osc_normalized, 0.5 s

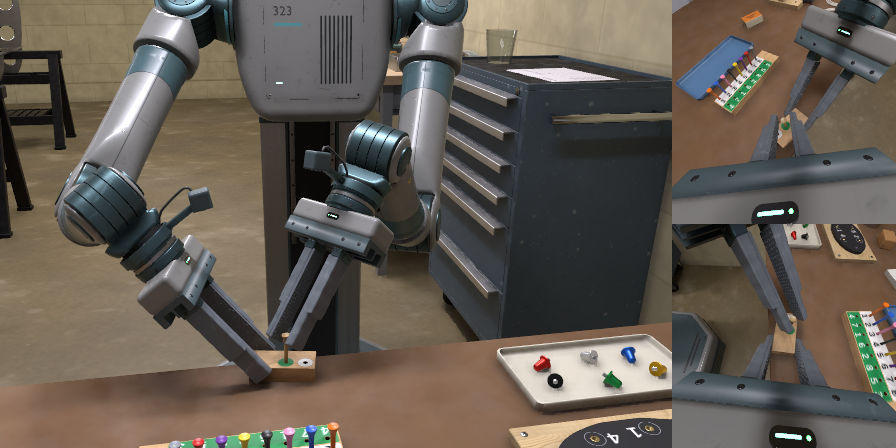R 695 -87 20, 5 64 -76, 100 -7 0, 39. L 702 -53 58, 48 -47 -74, -70 -72 0, 22. Camera 1383 -39 453, -93 6 -35, 6 100 0

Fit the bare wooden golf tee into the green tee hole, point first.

[-0.001, -0.005, 0.016, -0.007, 0.006, 0.001, 0.06, -0.006, 0.008, 0.012, 0.000, 0.000, 0.000, 0.66]
